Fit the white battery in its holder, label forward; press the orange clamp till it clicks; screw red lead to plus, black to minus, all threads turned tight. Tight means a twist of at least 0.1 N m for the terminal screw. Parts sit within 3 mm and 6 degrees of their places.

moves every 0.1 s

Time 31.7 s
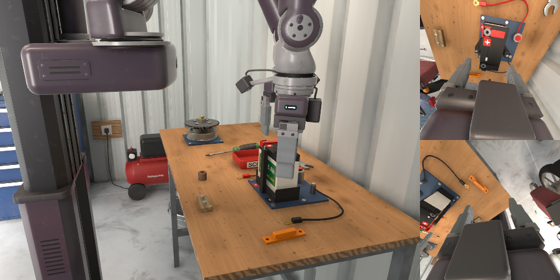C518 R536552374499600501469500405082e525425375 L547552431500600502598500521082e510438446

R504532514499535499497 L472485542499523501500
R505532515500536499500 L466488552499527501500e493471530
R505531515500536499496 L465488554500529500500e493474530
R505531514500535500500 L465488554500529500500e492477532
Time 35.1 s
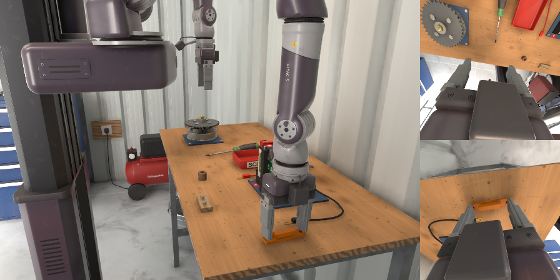C518 R540594385500600500405500468075e532467384 L497535512500600500524500403082e484410502

hold
hold
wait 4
R499500500501501500483
R499502500501501500460
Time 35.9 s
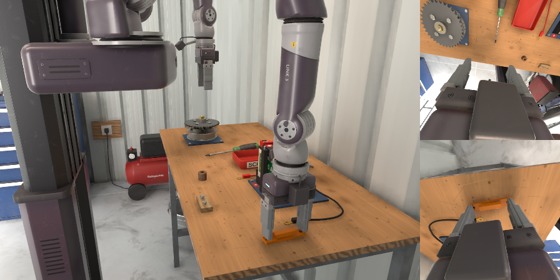C518 R540594385500600500405500468070e531468384 L497535512500600500524500403082e484410502

R499501500500500500460
R500501500500500500490
R500501500500500500490
R500501499500500500490
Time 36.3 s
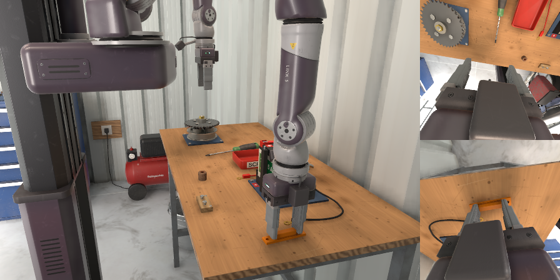C518 R540594385500600501405500469051e531468384 L497535512500600500524500403082e484410502

hold
hold
hold
R499501500
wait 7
R499499500
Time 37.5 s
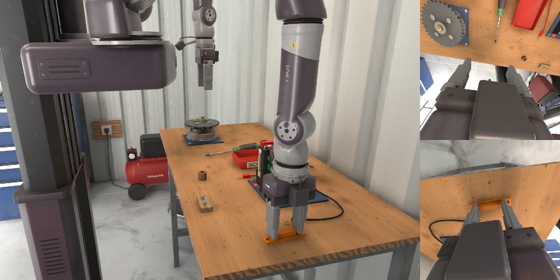C518 R540594385500600500405500469051e531468384 L497535512500600500524500403082e484410502

R499495500
R499485499
R499473500
R500458502e497460503 Le499500500
